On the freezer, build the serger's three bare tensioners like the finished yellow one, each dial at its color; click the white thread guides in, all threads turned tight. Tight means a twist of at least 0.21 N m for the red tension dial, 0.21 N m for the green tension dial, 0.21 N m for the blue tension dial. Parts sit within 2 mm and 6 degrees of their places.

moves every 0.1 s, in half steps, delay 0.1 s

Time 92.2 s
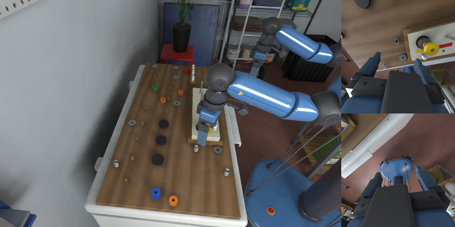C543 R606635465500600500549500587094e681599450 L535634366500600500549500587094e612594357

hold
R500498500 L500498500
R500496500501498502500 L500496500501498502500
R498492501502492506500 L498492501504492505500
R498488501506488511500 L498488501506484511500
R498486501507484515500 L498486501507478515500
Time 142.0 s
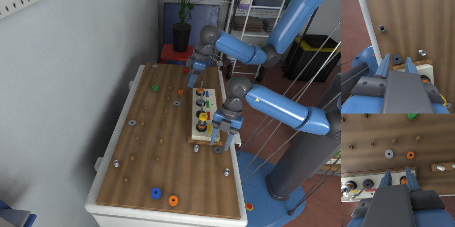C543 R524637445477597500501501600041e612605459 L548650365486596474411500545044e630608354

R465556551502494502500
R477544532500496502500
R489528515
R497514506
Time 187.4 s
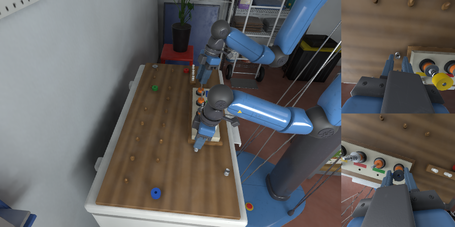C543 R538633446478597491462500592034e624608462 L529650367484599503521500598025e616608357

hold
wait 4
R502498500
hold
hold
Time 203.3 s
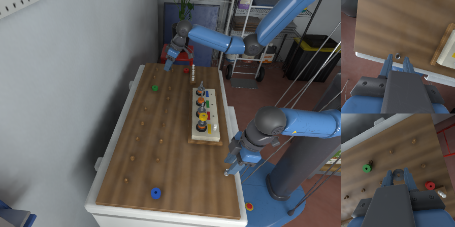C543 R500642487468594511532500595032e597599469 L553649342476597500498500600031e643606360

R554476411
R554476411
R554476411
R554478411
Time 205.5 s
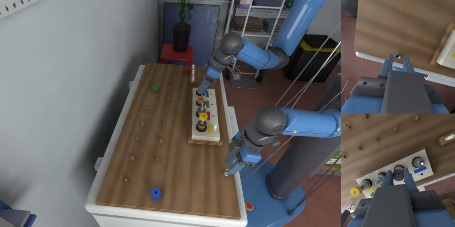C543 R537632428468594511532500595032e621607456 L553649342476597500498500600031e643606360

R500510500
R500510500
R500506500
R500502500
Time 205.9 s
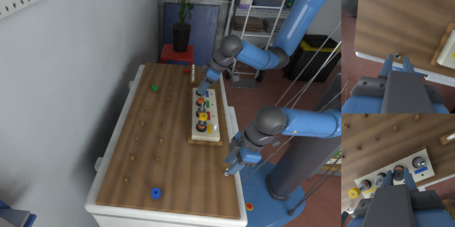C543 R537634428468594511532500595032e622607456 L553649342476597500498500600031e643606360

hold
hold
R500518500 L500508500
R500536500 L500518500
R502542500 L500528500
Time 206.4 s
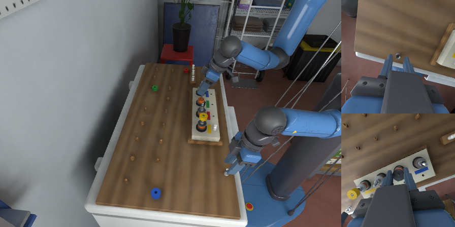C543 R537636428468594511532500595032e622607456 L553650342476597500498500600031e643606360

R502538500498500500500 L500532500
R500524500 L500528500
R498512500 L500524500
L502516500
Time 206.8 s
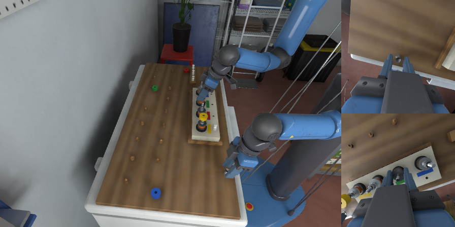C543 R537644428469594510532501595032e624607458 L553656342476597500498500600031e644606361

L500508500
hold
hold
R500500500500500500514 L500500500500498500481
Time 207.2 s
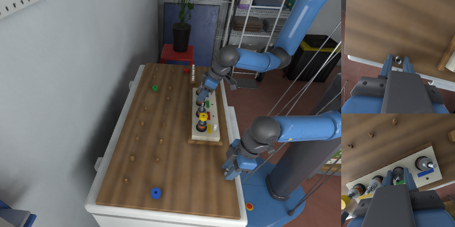C543 R537644428468594510532501595032e624607458 L553659342476597500498500600031e644606361

hold
hold
hold
hold
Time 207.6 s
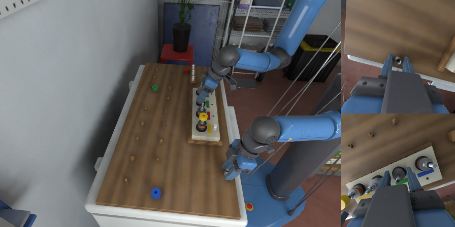C543 R537644428468594510532501595046e624607458 L553659342476597499497500600023e644606361

hold
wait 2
R502472500 L499488506
R499442506 L499476516
R496426522500496498500 L494468540
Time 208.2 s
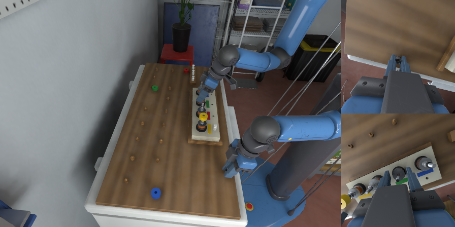C543 R537640428468594510532501595046e623607457 L553657343476597499497500600016e645606360

R494426542499494494500 L488464563
R492440566499492492500 L484462583
R488460585497490490500 L483460597
R487486595497488488500 L483456601
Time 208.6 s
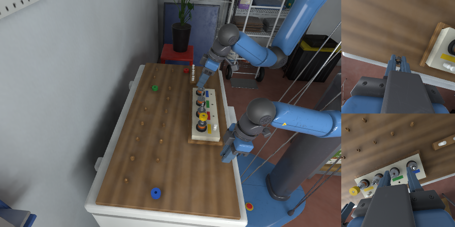C543 R535625439472596508527500596046e618606458 L550649358476597499497500600016e642607355

R487504599499488488500 L483454601
R487520599499488488500 L483456601
R487532597499486488500 L483458601
R487540599499486488500 L483462601
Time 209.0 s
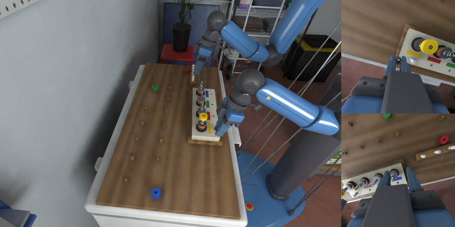C543 R532627461481598503518500598046e614606463 L547639380476597499497501600016e630608355

R487544599499488488500 L483464601
R487546599499488490500 L483470601
R487548599499488490500 L481476601
R487548601501488488500 L483484599
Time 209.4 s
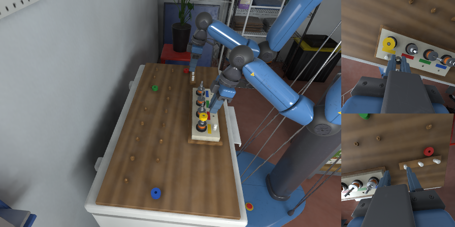C543 R529638483489599500508501600046e609604469 L543632402476597499497500600016e615607363

R489546597501488488500 L483490597
R490542587501488490500 L486494587
R491538573503490492500 L487498573
R494528546503494494500 L492500547
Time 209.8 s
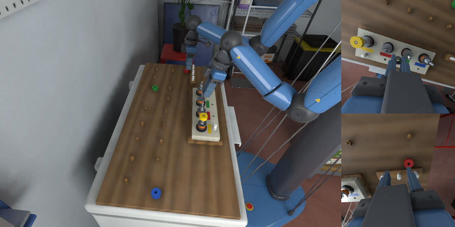C543 R527648503498600499499501600046e601600477 L539630423477597499497500600016e606604374

R498516522 L496500524
R499506506 L499500506
R500500500
hold
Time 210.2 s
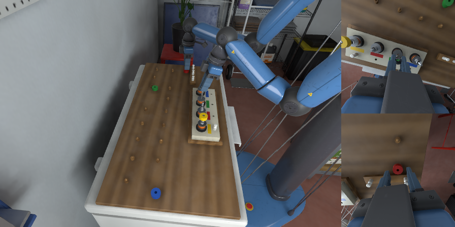C543 R526651508500600500497500600046e600600478 L538631428477597499497500600016e605604376

hold
hold
L500504500
L500506498
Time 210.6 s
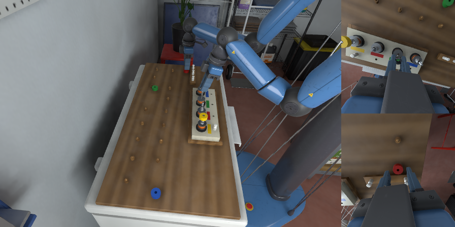C543 R526651508500600500497500600046e600600478 L538631427476597499497500600016e605604376

L500508498
L500510500
L500510500
L500510500
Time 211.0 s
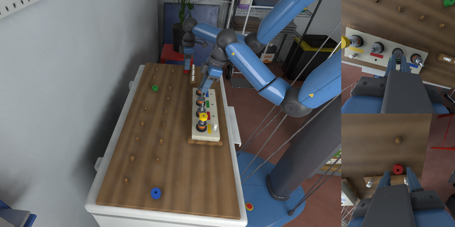C543 R526651508500600500497500600046e600600478 L538633427477597499497500600016e606604376

L500506500
hold
hold
R500506500 L500514500
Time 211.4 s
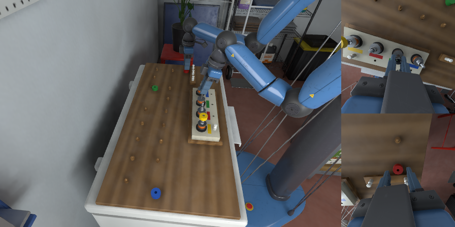C543 R526651508500600500497500600046e600600478 L538634427477597499497500600016e606604375

R500516500 L500530500
R500526500 L500536498
R500530500 L502534498
R500526498 L500524498
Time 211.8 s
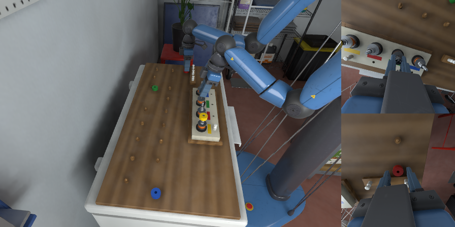C543 R526654508500600500497500600046e600600478 L538639427476597499497500600016e607605374

R500520498 L500510498
R502514500 L500502498
R502508500
hold
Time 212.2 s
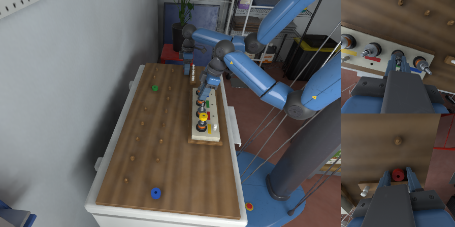C543 R526659508500600500497500600046e600600478 L538642427476597500497500600016e608605374

hold
R498498500500500500479 L500500500500500500512
hold
hold
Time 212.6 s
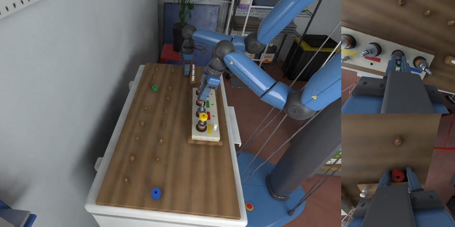C543 R526660508500600500497500600038e600600478 L538643427477597499497500600016e608605374

hold
hold
hold
R502500500500500500493
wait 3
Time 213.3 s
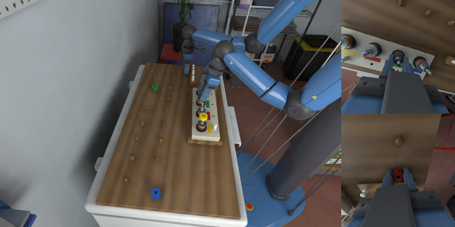C543 R526660508500600500497500600031e600600478 L538642427476597499497500600028e608605374

R500494498 L500494500
R500482498e500482500 L500482500e500482500
R500466500e500464500 L500466500e502464500
R500456500e498456500 L502458498e502456500
R502460500e500458500 L502462498e502458498
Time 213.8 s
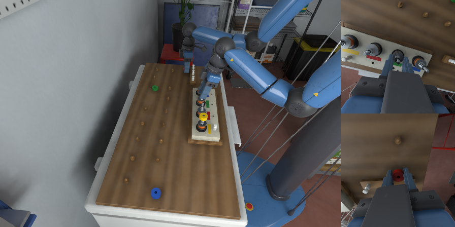C543 R526654508500600500497500600031e600594478 L538637427476597500497500600028e608599374

R500472500e500470500 L500472500e502470500
L500488500
hold
hold
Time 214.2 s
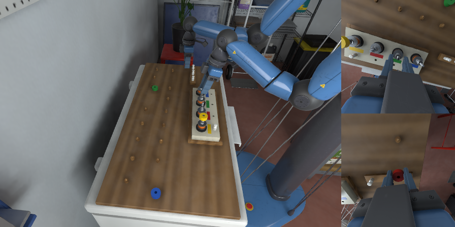C543 R526650508500600500497500600031e600590478 L538633427476597499497500600028e608595373

R500498500
hold
R502498498 L500496498
R503494494500496500500 L497490492
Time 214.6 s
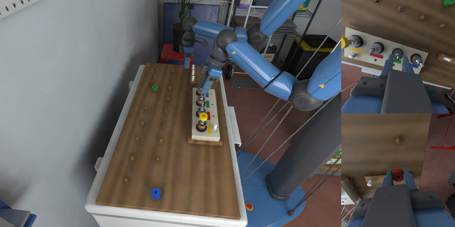C543 R526650508500600500497500600031e600590478 L538633427477597499497500600028e608595374

R501492486500492500500 L492486479500498500500
R503488468500484500500 L482488456498494498500
R505484450500474500500 L470490433498492496517
R508480436500468500500 L462492414501488494500
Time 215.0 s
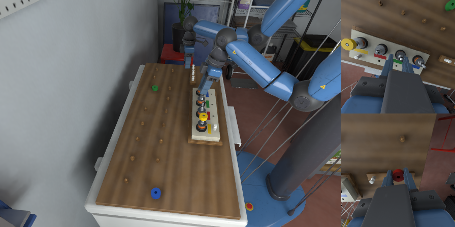C543 R527648505500600500490500600031e602591476 L536630422477597499495500600028e607595372

R509478428500466500500 L461496404501488494500
R509476428500464500500 L459502402501488494500
R507474428500462500500 L457506402501486494500
R509474428498462498500 L457510404501486494500
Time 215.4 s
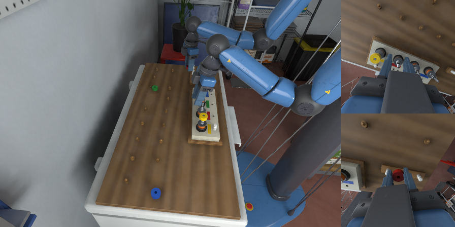C543 R528643490500600500465499594031e606593471 L527630402482598498486500599040e605595367

R508474430498464498500 L457516404501488494500
R506474430500464500500 L457520404501488494500
R507474428500464500500 L457522404501488494500
R509474428498464500500 L457526404501488494500
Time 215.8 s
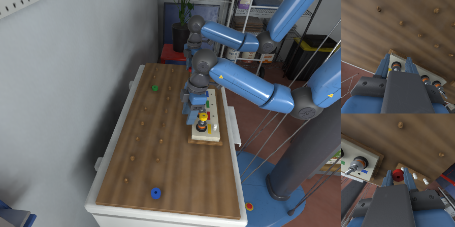C543 R530638474500600500440500580031e608594466 L517633381487599497476500597045e600594363

R509476428498464500500 L457528402500486496500
R506478430500464500500 L457530404500486496500
R506480430500464500500 L457530404501488494500
R507484428498464500500 L457528404501488494500
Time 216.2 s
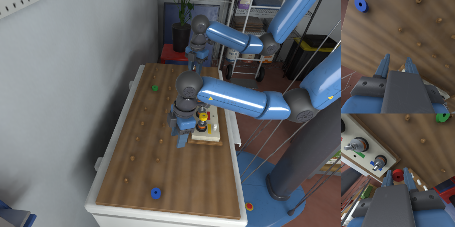C543 R532632458500600500420500560031e609594462 L508639359492600497467500594045e592592358

R509488428498462500500 L457528404502486496500
R509492428500462500500 L457526404502486496500
R507496428500464500500 L458524408500488496500
R506498430500464500500 L463520418500490496500
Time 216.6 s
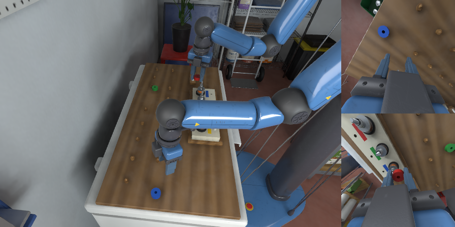C543 R533630443500600500406500535031e608594458 L498646338497600499458500591045e580586350

R508500430500464500500 L470514433500492496500
R508502430498464500500 L480508460500494498500
R508504430498464500500 L490504483
R508504430500462500500
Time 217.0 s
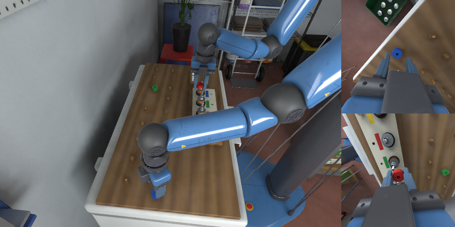C543 R535630427500600500400500508031e607593453 L492650323500600500452500588045e569577342

R508504432500464500500
R508502438498470500500 L500500500
R507502450498476500500
R503504470500484500500
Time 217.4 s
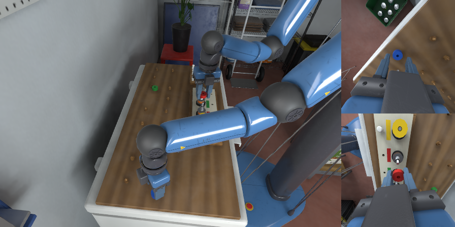C543 R537631412500600500402500482031e605592448 L492650323500600499452500588045e568576342

R501502486500492500500 L500498500
hold
hold
hold
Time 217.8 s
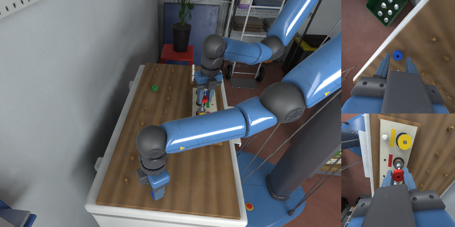C543 R537632408500600500403500474031e605591446 L491650322500600499452500588045e568576342

hold
hold
R498500498
R496502498
R498504500
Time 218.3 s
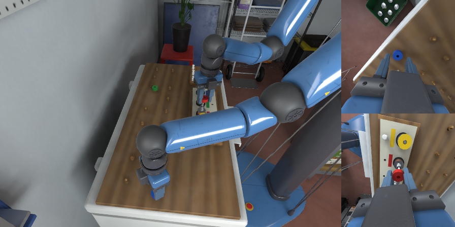C543 R537632408500600500403500474031e605591446 L491650322500600499452500588045e568576342

R500506502
R500508500
R500508500
R502508500
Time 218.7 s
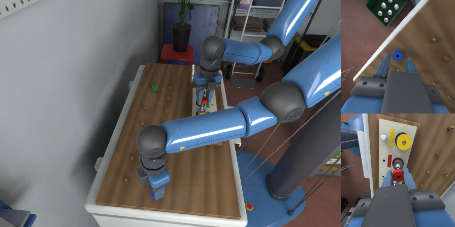C543 R536633408500600500403500474031e604591446 L491650322500600499452500588045e568576342

R502510500
R500512500
R500510500
R500510500
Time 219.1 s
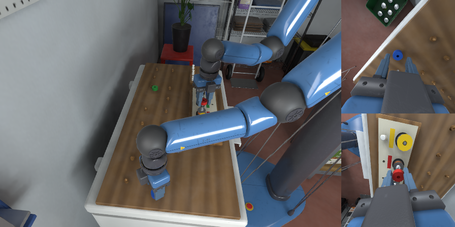C543 R537635408500600500403500474031e605591446 L491650322500600499452500588045e568576342

R500508500
hold
hold
hold
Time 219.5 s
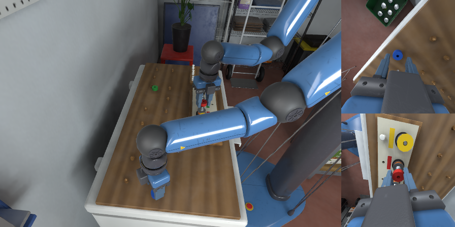C543 R537637408500600500403500474031e605591446 L492650322500600499452500588045e568576342

R500500500500546500490 L500500500
R498500500500592500500
R498500500500608500500
R498500500500610502500
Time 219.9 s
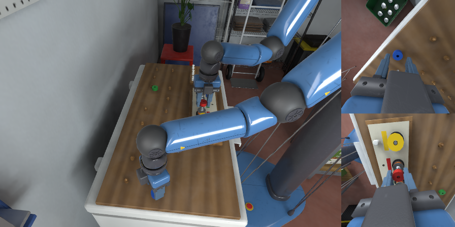C543 R537637408500600500400500508031e605591446 L491650322500600499452500588045e568576342

R498500500500610500500
R498500500500610500500
R498500502500610500500
R498500502500610500500
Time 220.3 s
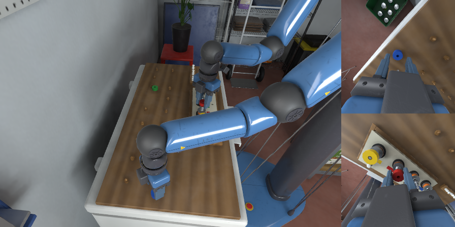C543 R536637408500600500447500585031e605591446 L492650322500600499452500588045e568576342

R498500502500608500500
R500500502500610500500
R500500502500610500500
R500500502500610500500
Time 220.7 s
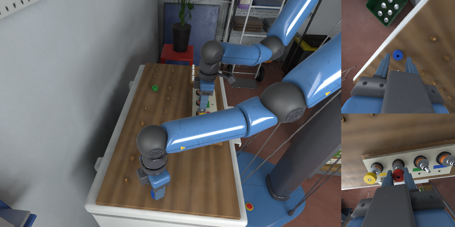C543 R536637408500600500517500599031e605591446 L492650322500600499452500588045e568576342

R500500502500610500500
R500500502500610500500
R500500502500610500500
R500500502500610500500
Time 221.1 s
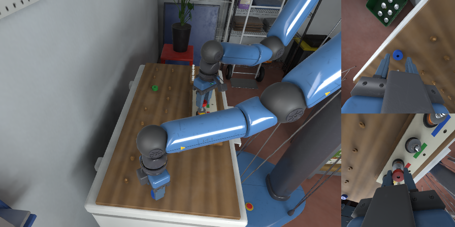C543 R536637408500600500584500554031e605591447 L492650322500600499452500588045e568576342

R500500502500610500500
R500500500500610500500
R500500500500610500500
R500502500500602498510
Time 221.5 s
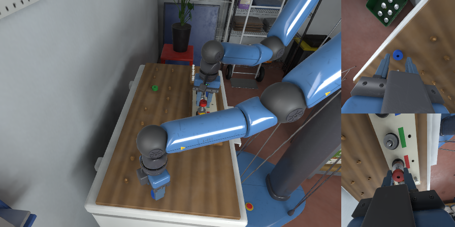C543 R537637408500600500597500474031e606592447 L492650322500600499452500588045e568576342

R500500500500564498500
R500500500500524500500
hold
R502500500500492500500
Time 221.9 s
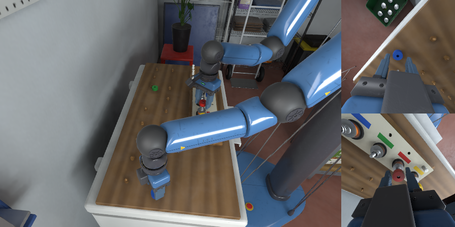C543 R537637408500600500572500431041e605591447 L491650322500600499452500588045e568576342

R500500500500456500500
R500500500500418500500
R500500500500400500500
R500500500500396500500
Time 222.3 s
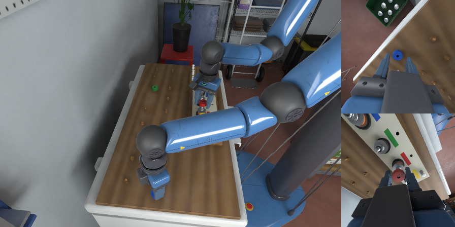C543 R536637408500600500590500457041e605591447 L491650322500600499452500588045e568576342

R500500500500396500500
R500500500500396500500
R500500500500396500500
R500500500500398500500
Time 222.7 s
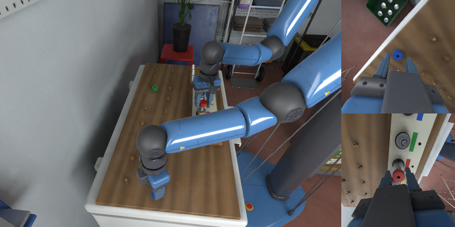C543 R536637408500600500590500543041e605591447 L491650322500600499452500588045e568576342

R500500500500398500500
R502500500500396500500
R502500500500396500500
R500500500500396500500
